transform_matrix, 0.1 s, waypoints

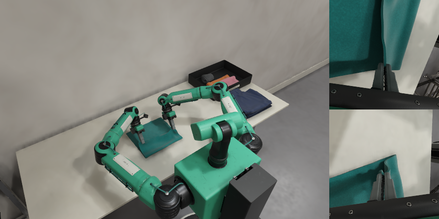R 585 -157 910, -52 1 -86, -86 1 52, 4. L 602 79 909, -51 0 -86, -86 0 51, 3. Base. Camera -321 503 2039, 63 -42 -65, -57 -82 -3
right matrix: -0.017 -0.856 -0.517 0.585 -1.000 0.012 0.012 -0.157 -0.004 0.517 -0.856 0.910; gripper: 0.004
left matrix: -0.001 -0.862 -0.507 0.602 -1.000 0.000 0.002 0.079 -0.001 0.507 -0.862 0.909; gripper: 0.003
base: 0.000 0.000 0.000

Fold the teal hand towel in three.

right matrix: -0.011 -0.796 -0.605 0.597 -1.000 0.009 0.007 -0.157 -0.001 0.606 -0.796 0.893
left matrix: -0.004 -0.805 -0.594 0.616 -1.000 0.001 0.006 0.079 -0.004 0.594 -0.805 0.893; gripper: 0.005
base: 0.000 0.000 -0.001
